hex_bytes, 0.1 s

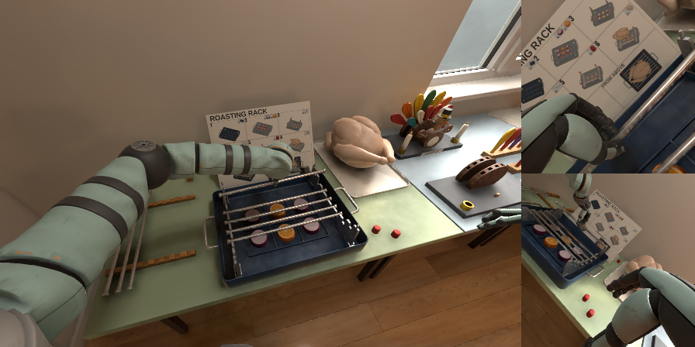R 457 376 188, -20 98 1, -41 -9 91, 80, tips 12 -7 104, 17 85 105, 3 85 106. L 31 503 494, 4 100 1, 21 0 -98, 5, tips 13 -30 105, 18 -47 103, 4 -47 102. Base. Head 16 37. Camera 628, -2 68 73, 100 3 0

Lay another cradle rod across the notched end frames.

800800800800800800029800800800800800800800800800800800800800800800FFF800800800800800800800800800800800800800800
